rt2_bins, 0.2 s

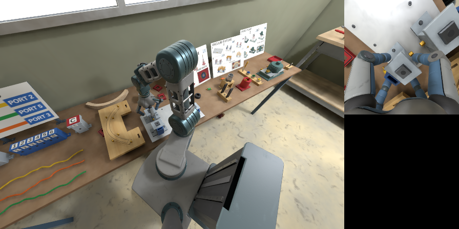R 377 -191 913, -1 0 -100, 43 90 0, 77, tips 0 -49 157, 48 0 157, 0 47 156, -50 0 157. Base. Head -55 55. Camera -19 104 1546, 33 -47 -82, -82 -57 0

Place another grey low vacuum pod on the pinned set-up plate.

0 128 128 128 128 128 128 116 128 128 129 127 128 129 128 128 129 129 128 129 128 128 128 128 128
